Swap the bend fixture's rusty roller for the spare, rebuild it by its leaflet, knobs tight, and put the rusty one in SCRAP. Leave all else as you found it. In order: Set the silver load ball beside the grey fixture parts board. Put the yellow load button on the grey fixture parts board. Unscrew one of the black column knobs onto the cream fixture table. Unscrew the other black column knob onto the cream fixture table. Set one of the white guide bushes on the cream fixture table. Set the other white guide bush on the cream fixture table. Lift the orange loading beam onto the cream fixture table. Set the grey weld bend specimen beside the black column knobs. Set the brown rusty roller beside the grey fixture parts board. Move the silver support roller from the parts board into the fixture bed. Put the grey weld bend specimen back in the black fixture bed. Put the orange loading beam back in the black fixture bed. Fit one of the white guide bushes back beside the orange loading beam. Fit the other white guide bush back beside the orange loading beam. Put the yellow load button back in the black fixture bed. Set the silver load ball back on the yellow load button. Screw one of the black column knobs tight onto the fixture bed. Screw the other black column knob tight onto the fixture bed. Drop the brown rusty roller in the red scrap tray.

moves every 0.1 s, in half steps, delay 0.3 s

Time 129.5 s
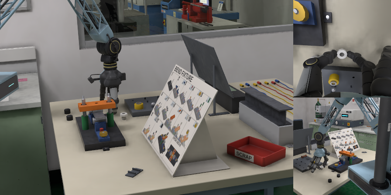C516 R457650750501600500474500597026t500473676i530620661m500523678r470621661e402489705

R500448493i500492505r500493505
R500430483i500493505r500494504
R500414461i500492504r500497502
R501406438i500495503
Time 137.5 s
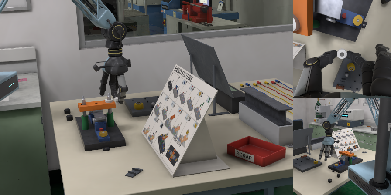C516 R464628723501600500454500589026t500473676i530606671m500523678r470602673e391481685

R432444413500516500500
R431450412500516500500i500496502
R431460416500514503500
R440470425500512503500i500497501
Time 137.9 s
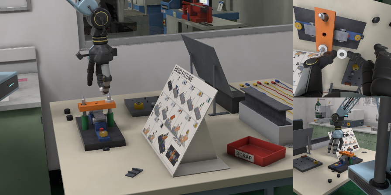C516 R450613706501600500463500593026t500473676i530601674m500523678r470596676e370468681

R455486443500510503500
R471496462i500497501
R486502483498504501500
R495500493
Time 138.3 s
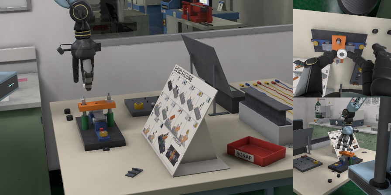C516 R437606690501600500472500596026t500473676i530597675m500523678r470595676e351461683

hold
hold
R500514500
R500528500
